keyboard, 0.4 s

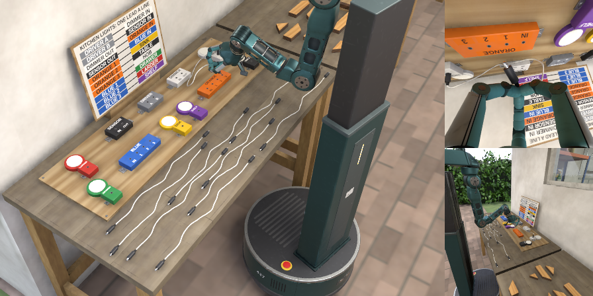R -39 1213 1653, -70 67 25, -68 -53 -51, 0, tips 0 -4 137, 8 5 138, -7 4 137. Base. Camera 1346, 1 71 70, 100 -1 0

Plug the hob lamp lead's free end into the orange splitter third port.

> a6 f33 w49 k4 q20 l8 z32
